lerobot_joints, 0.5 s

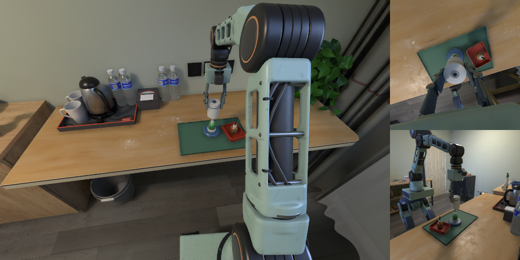R joints 3 34 6 77 -3 70 2, 599 5 193, 0 0 -100, 0 -100 0, 55. Torso joints 261. Camera 0 130 648, 69 -4 -72, -6 -100 0
{"j1.pos": 3.2, "j2.pos": 34.3, "j3.pos": 5.5, "j4.pos": 76.5, "j5.pos": -3.1, "j6.pos": 69.5, "j7.pos": 2.4, "grip.pos": 40, "t1.pos": 260.9}

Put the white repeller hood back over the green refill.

{"j1.pos": 3.1, "j2.pos": 38.4, "j3.pos": 5.1, "j4.pos": 82.4, "j5.pos": -3.5, "j6.pos": 59.5, "j7.pos": 2.6, "grip.pos": 39, "t1.pos": 260.9}
